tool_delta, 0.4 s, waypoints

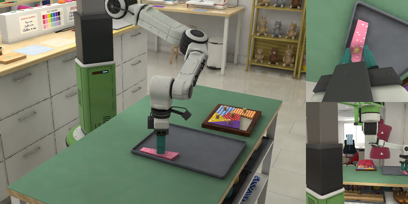R 32 674 1207, 0 100 0, -1 0 100, 36. Base. Camera 711, 0 38 92, 100 -1 0

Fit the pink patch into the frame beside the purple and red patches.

R500500508500499500464 B500500500
